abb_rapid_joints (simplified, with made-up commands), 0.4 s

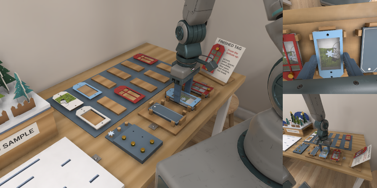R joints 11 37 1 129 -3 14 -27, 436 -67 35, 0 0 -100, -34 94 0, 56. Torso joints 561. Base. Camera -57 378 496, 71 -40 -58, -49 -87 1
MoveAbsJ [10.8,36.8,0.9,128.9,-3.0,14.2,-27.3], v10, fine, tool0;
g_MoveTo 56.5;
Set_torso [560.7];
Set_base [0.0,0.0,0.0];

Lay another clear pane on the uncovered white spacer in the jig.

MoveAbsJ [10.7,37.3,0.9,129.1,-3.0,13.2,-27.2], v10, fine, tool0;
g_MoveTo 53.9;
Set_base [-0.2,0.0,0.0];
